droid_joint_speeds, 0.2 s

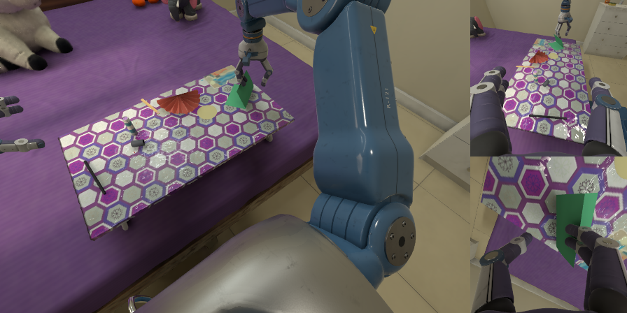R joints 132 27 64 -24 -69 -49, 595 -464 265, -9 -6 -99, 78 61 -11, 52, tips 0 -35 146, 12 34 146, -12 34 147. L joints 143 21 86 55 -72 -30, 608 141 417, 14 -91 -38, -99 -16 1, 126, tips 0 75 145, 12 -74 147, -12 -74 147. Torso joints 504. Camera 131 -41 733, 43 -32 -84, -58 -81 1

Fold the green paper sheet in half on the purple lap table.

[0.04, 0.16, 0.20, -0.17, 0.18, 0.04, 0.59, 0.000, 0.000, 0.000, 0.000, 0.000, 0.000, 0.000, 0.000, 0.000, 0.01, -0.01, 0.01, 0.00, 0.01, 0.00, 0.00, 0.000, 0.000, 0.000, 0.000, 0.000, 0.000, 0.000, 0.000, 0.000, 0.000]
